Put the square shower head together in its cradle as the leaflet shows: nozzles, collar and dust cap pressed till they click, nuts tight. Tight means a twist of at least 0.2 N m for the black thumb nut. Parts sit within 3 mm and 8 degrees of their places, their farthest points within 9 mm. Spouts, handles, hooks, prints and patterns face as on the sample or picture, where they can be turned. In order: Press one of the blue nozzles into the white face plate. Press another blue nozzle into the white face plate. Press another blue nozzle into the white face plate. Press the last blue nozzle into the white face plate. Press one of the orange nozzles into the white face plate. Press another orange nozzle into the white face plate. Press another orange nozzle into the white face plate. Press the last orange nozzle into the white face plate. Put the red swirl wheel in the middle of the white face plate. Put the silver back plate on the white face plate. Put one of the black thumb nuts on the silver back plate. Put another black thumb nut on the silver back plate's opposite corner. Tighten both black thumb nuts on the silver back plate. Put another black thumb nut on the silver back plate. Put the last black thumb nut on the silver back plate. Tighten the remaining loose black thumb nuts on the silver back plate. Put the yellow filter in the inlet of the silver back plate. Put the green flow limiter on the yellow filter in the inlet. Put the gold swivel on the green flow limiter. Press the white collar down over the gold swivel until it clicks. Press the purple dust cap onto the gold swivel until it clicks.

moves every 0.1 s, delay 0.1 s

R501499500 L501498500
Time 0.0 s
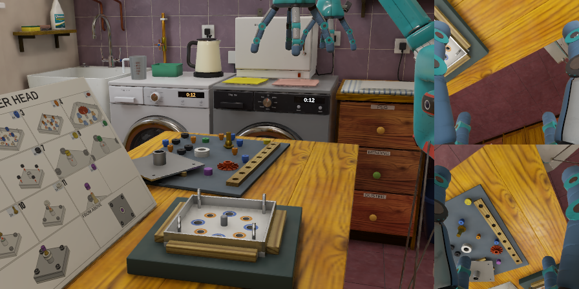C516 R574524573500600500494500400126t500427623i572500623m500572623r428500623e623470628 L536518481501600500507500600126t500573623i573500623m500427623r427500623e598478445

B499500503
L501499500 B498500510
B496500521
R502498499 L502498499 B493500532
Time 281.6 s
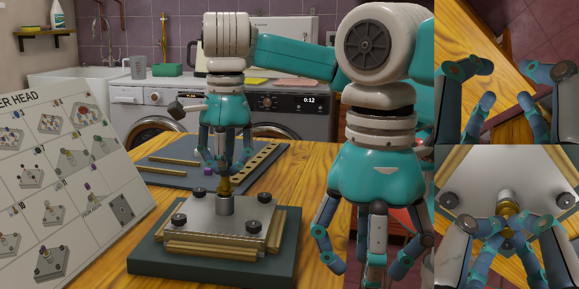C516 R502564429500600500523500597007t500491622i510500622m500511622r490500622e508516502 L535561352500600500598500479038t500526623i526500623m500474623r474500623e589512303

R501503500
hold
hold
R501499500t500511493i484500491m500484491r516500490
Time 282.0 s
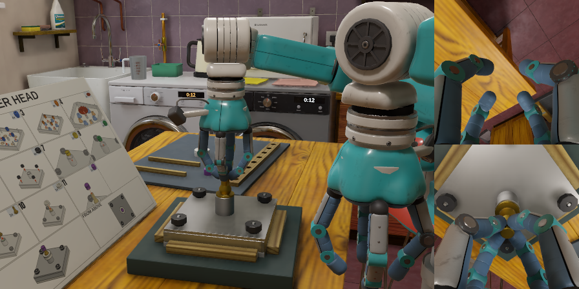C516 R502566429500600500523500597007t500491622i510500622m500511622r490500622e508517502 L535561352500600500598500479038t500526623i526500623m500474623r474500623e589512303

R501498500t500500501i499500500m500499500r501500500
Rt500499500i501500500m500501500r499500500
Rt500498500i502500500m500502500r498500500
Rt500497499i503500499m500503499r497500499
Rt500493500i506500500m500506500r494500500
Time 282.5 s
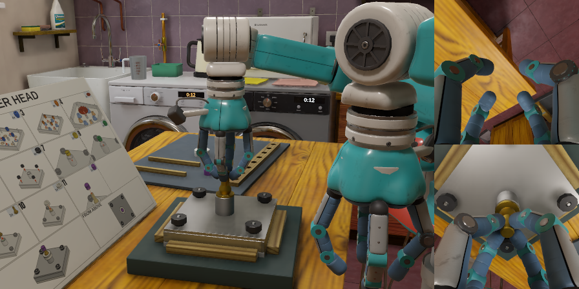C516 R502565429500600500523500597012t500488622i513500623m500514623r487500623e508517502 L535561352500600500598500479038t500526623i526500623m500474623r474500623e589512303

Rt500493500i507500500m500507500r493500500
Rt500495501i505500501m500504501
R501495501t500497501m500502501r497500501
R501486502
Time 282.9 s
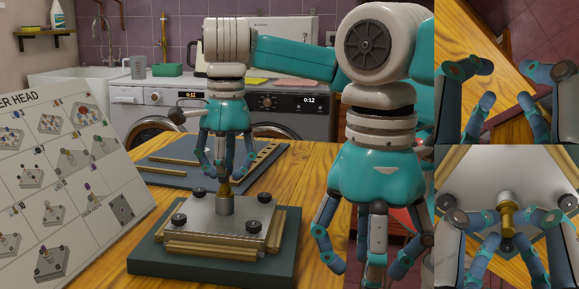C516 R502566429500600500523500597025t500481622i519500622m500519622r481500622e508517502 L535561352500600500598500479038t500526623i526500623m500474623r474500623e589512303

R500479509t500492500i508500500m500507500r492500500
R499480526t500486500i515500500m500514500r486500500
R497486541t500487500
R495496551e503498548
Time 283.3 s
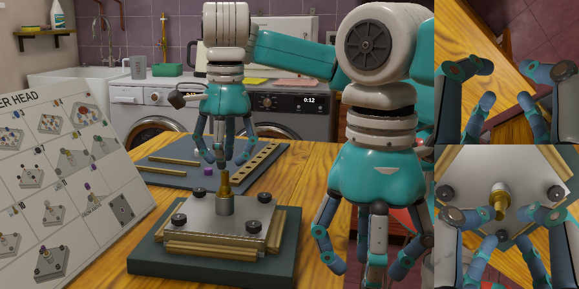C516 R501559434500600500523500597038t500474623i525500623m500525623r475500623e508514506 L535562352500600500598500479038t500526623i526500623m500474623r474500623e589512303

R495503555e506501552
R495506556r498500500
R495506556
R495506556
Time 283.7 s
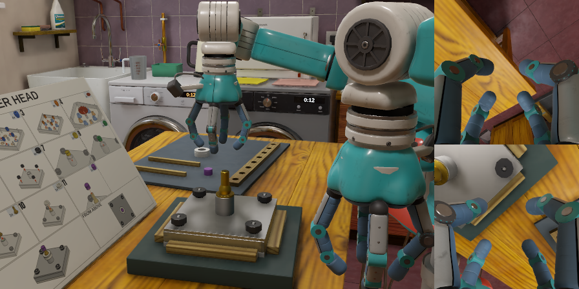C516 R499559457500600500523500597054t500466623i534500623m500534623r466500623e511514528 L535561352500600500598500479038t500526623i526500623m500474623r474500623e590512303

R495506555
R495506555
R495506555
R495506555
